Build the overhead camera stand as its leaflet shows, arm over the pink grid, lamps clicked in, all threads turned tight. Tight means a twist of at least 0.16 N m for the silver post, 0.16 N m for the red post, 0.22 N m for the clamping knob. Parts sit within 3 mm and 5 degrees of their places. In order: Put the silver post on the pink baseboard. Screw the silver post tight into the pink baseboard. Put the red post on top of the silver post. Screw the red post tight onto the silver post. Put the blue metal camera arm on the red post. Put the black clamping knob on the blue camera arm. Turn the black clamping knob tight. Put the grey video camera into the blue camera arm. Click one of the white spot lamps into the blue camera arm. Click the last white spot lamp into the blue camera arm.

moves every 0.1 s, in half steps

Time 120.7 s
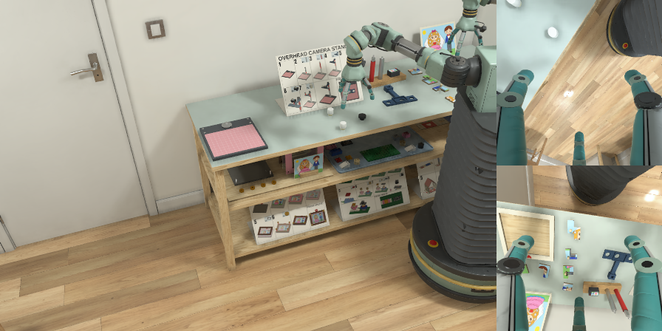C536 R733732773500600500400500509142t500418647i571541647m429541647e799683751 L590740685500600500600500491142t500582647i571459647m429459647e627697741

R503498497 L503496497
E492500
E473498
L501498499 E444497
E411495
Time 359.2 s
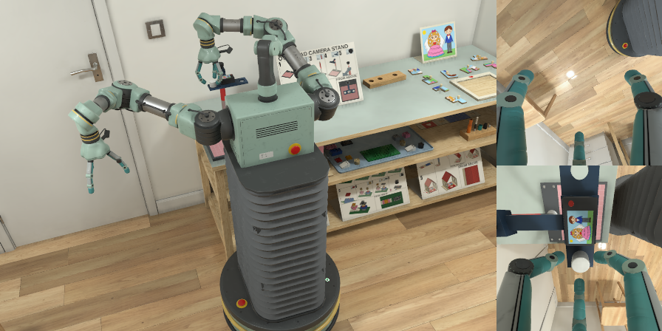C536 R444718706500600500476500403051t500466646i529517646m471517646e514669697 L354740574500600500596500527142t500582647i571459647m429459647e370697640

R525422513500504500500
R561438537502506499500
R594470559500508500500
R614510576500508500500
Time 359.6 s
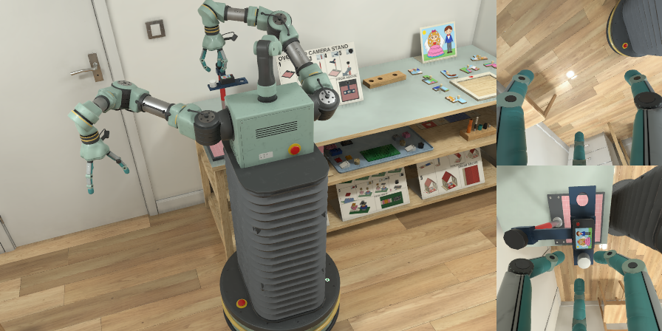C536 R453707712500600501473501404051t500466646i529517646m471517646e521662696 L354741574500600500596500527142t500582647i571459647m429459647e370697640

R619536578500508500500
R617548579500508500500
R616548575500510500500
R616548575500510500500
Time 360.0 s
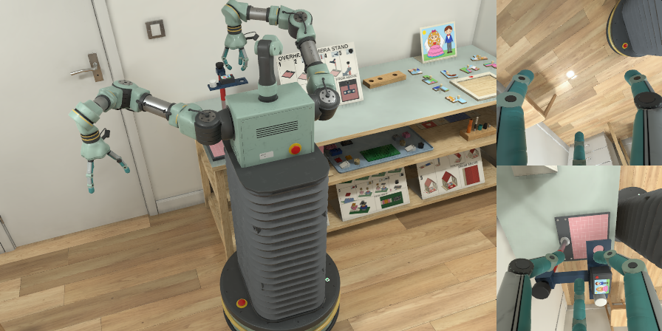C536 R475715727500600500468500405051t500466646i529517646m471517646e541667705 L355740574500600500596500527142t500582647i571459647m429459647e369697640

R616548575500510500500
R617550577500508500500
R618550576500508500500
R620550574502508499500
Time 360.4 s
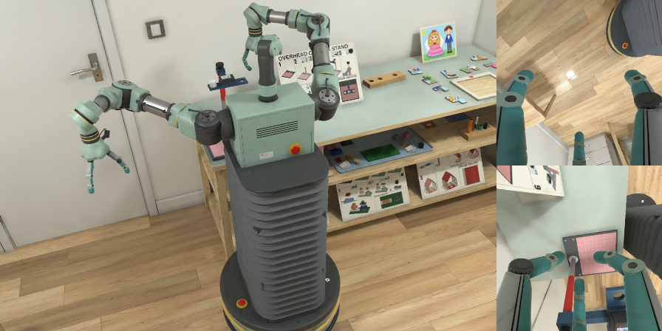C536 R496725741499600500463500407051t500466646i529517646m471517646e559673709 L354740574500600500596500527142t500582647i571459647m429459647e369697640

R622550567502508499500
R624552555502508499500
R629556543499508498500
R631556532500510500500
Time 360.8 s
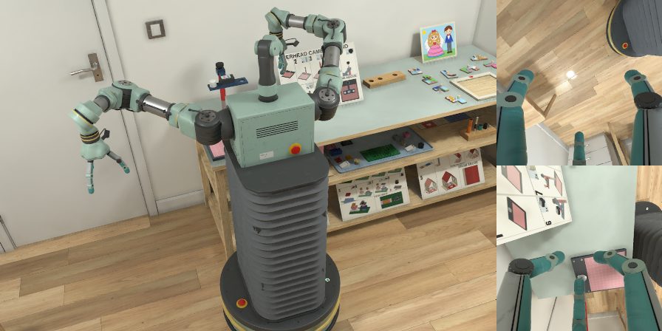C536 R518735752500600500458500409051t500466646i529517646m471517646e576680710 L354740574500600500596500527142t500582647i571459647m429459647e369697640

R634558521500510500500
R636558515500508500500
R637560511500508500500
R635558512502508499500
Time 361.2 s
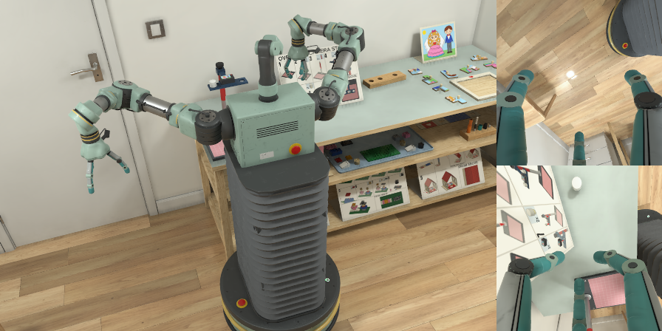C536 R543746755499600500453500412051t500466646i529517646m471517646e594688705 L355740574500600500596500527142t500582647i571459647m429459647e369697640

R635560512502510499500
R633562512500508500500
R627570512500508500500
R611588511500508500500
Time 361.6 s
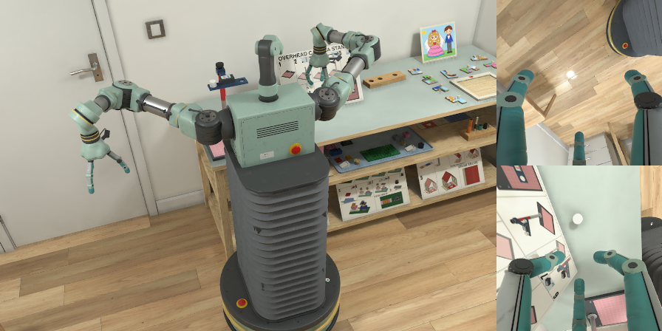C536 R567758757499600500448500415051t500466646i529517646m471517646e608696699 L355740574500600500596500527142t500582647i571459647m429459647e369697640

R587606509499508498500
R554620505499508498500
R526618502502508499500
R508596497
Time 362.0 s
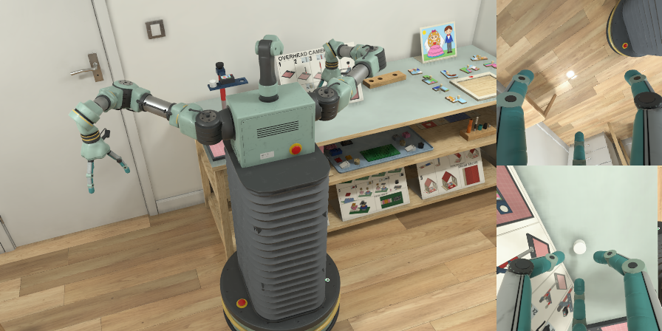C536 R579779758500600500444500417051t500466646i529517646m471517646e612707697 L355740574500600500596500527142t500582647i571459647m429459647e369697640

R503564497
R501530497
hold
hold
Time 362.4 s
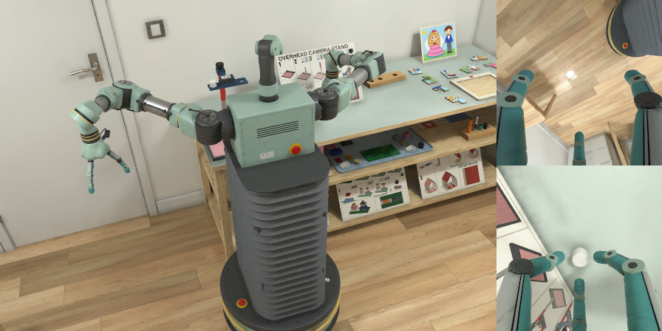C536 R580788758500600501443500418051t500466646i529517646m471517646e612711698 L355740574500600500596500527142t500582647i571459647m429459647e369697640

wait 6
R497496499
hold
hold
hold
Rt500501500m500499500
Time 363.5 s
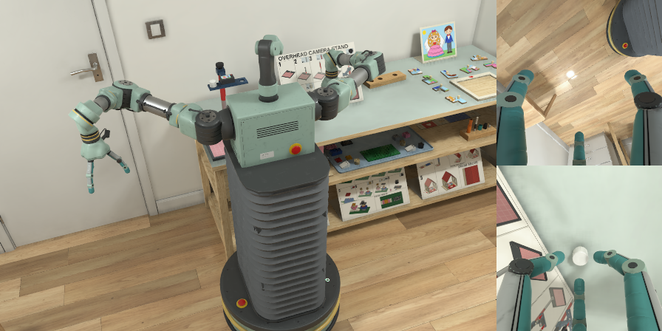C536 R579788758500600501443500418051t500466646i529517646m471517646e612711698 L355740574500600500596500527142t500582647i571459647m429459647e369697640

R501500496t500503500i496498499m504497499
R501504496t500501500i499500500m500499500
R501508496497500499500
R499508496i502501501
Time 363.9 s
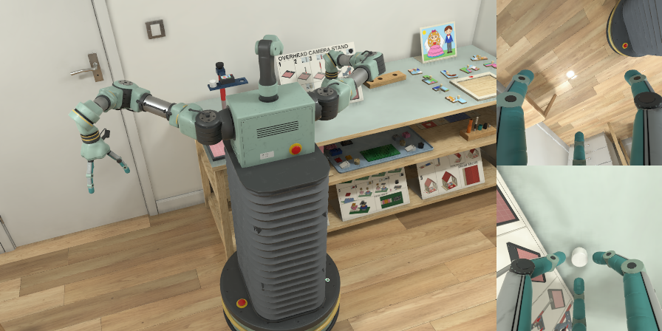C536 R579789758500600500443500418048t500468646i527516646m472516646e612711698 L355740574500600500596500527142t500582647i571459647m429459647e369697640

R499508496
R501508497i501500500m500501500
R501510497
R501510497
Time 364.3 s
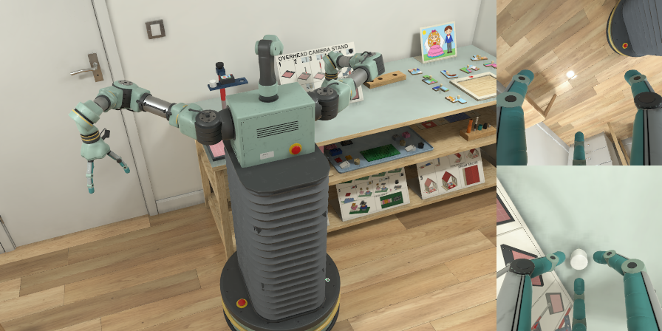C536 R579791758500600499443500418049t500467646i529516647m472517646e611712698 L355740574500600500596500527142t500582647i571459647m429459647e369697640

R499512498
R499512498
R499512498
R501510497
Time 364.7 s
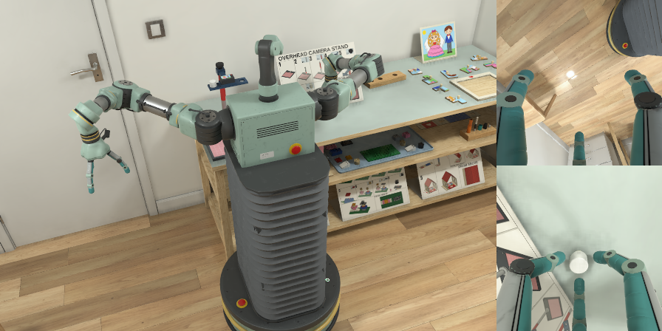C536 R579794758500600499443500418049t500467646i529516647m472517646e611713699 L355740574500600500596500527142t500582647i571459647m429459647e369697640

R501510497
R501510497
R502508499
hold
